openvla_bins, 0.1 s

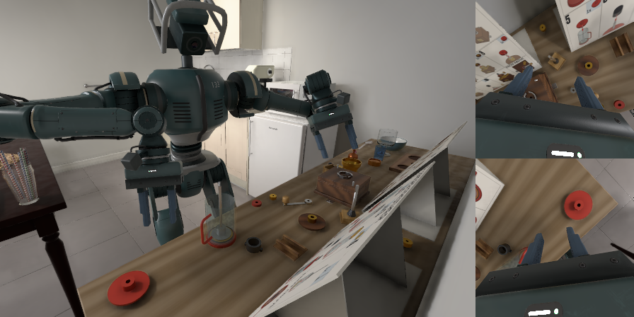R -169 130 504, 7 99 7, -99 8 -11, 44. L 301 -26 688, 31 95 -1, -95 31 2, 80. Base. Camera 446, 0 -93 -37

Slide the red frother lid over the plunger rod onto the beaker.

117 140 121 121 121 125 102 128 128 128 128 128 128 186 128 128 128
